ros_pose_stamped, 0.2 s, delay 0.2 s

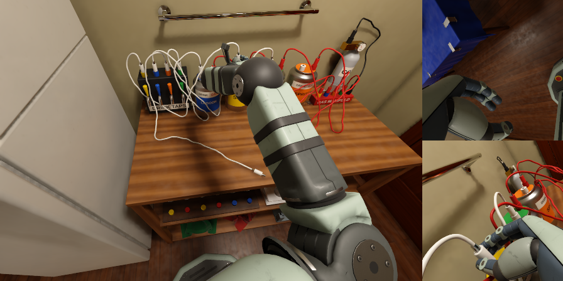R 706 -467 249, 94 -33 -12, -34 -93 -13, 10, tips 11 26 104, 20 48 106, 6 50 105, -9 36 47. L 120 438 252, -32 -70 -63, 40 -71 58, 26, tips 13 -20 104, 20 -59 105, 5 -59 105, -8 -34 56. Base. Head -27 50. Camera 122 -35 583, 57 -30 -77, -46 -89 0
right_pose: {position: {x: 0.7062, y: -0.4674, z: 0.2486}, orientation: {x: 0.726, y: -0.175, z: 0.661, w: 0.068}}
right_gripper: {position: 0.0100}
right_thumb: {thumb_x: 0.0112, thumb_y: 0.0263, thumb_z: 0.1043}
right_index: {index_x: 0.0200, index_y: 0.0477, index_z: 0.1060}
right_middle: {middle_x: 0.0061, middle_y: 0.0501, middle_z: 0.1047}
right_ring: {ring_x: -0.0090, ring_y: 0.0359, ring_z: 0.0465}
left_pose: {position: {x: 0.1195, y: 0.4381, z: 0.2517}, orientation: {x: 0.894, y: 0.131, z: -0.232, w: 0.359}}
left_gripper: {position: 0.0264}
left_thumb: {thumb_x: 0.0130, thumb_y: -0.0198, thumb_z: 0.1044}
left_index: {index_x: 0.0202, index_y: -0.0587, index_z: 0.1051}
left_middle: {middle_x: 0.0054, middle_y: -0.0589, middle_z: 0.1047}
left_ring: {ring_x: -0.0083, ring_y: -0.0341, ring_z: 0.0558}
base: {forward: 0.0000, left: 0.0000, turn_left: 0.000}
head: {pan: -0.480, tilt: 0.872}

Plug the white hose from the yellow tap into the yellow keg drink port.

right_pose: {position: {x: 0.7066, y: -0.4669, z: 0.2383}, orientation: {x: 0.726, y: -0.176, z: 0.661, w: 0.067}}
right_gripper: {position: 0.0000}
right_thumb: {thumb_x: 0.0155, thumb_y: 0.0503, thumb_z: 0.0944}
right_index: {index_x: 0.0169, index_y: 0.0330, index_z: 0.1000}
right_middle: {middle_x: 0.0043, middle_y: 0.0392, middle_z: 0.0991}
right_ring: {ring_x: -0.0090, ring_y: 0.0359, ring_z: 0.0464}
left_pose: {position: {x: 0.1196, y: 0.4380, z: 0.2518}, orientation: {x: 0.894, y: 0.131, z: -0.233, w: 0.360}}
left_thumb: {thumb_x: 0.0127, thumb_y: -0.0194, thumb_z: 0.1044}
left_index: {index_x: 0.0202, index_y: -0.0593, index_z: 0.1051}
left_ring: {ring_x: -0.0083, ring_y: -0.0341, ring_z: 0.0559}
head: {pan: -0.479, tilt: 0.872}
